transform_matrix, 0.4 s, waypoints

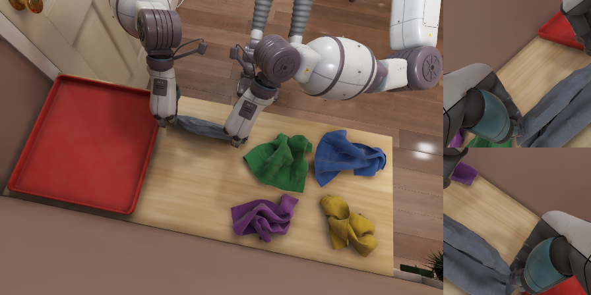R 699 -343 86, 0 0 -100, 100 -3 0, 0, tips 20 49 153, 26 65 155, 6 60 154. L 724 -151 92, -1 0 -100, -95 31 1, 0, tips 20 -50 154, 26 -63 155, 7 -60 155. Base. Camera 980 -177 765, -29 -1 -96, -14 99 3
right matrix: 0.026 1.000 -0.005 0.699 1.000 -0.026 0.001 -0.343 0.001 -0.005 -1.000 0.086; gripper: 0.000; thumb: 0.020 0.049 0.153; index: 0.026 0.065 0.155; middle: 0.006 0.060 0.154
left matrix: -0.314 -0.949 -0.009 0.724 -0.949 0.314 -0.002 -0.151 0.005 0.008 -1.000 0.092; gripper: 0.000; thumb: 0.020 -0.050 0.154; index: 0.026 -0.063 0.155; middle: 0.007 -0.060 0.155
base: 0.000 0.000 0.000

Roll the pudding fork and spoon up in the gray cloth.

right matrix: 0.026 1.000 -0.009 0.674 1.000 -0.026 0.001 -0.340 0.001 -0.009 -1.000 0.076; thumb: 0.024 0.076 0.142; index: 0.029 0.044 0.146; middle: 0.007 0.052 0.149
left matrix: -0.314 -0.949 -0.012 0.698 -0.950 0.314 0.000 -0.146 0.004 0.012 -1.000 0.081; thumb: 0.025 -0.080 0.142; index: 0.029 -0.044 0.147; middle: 0.007 -0.052 0.150
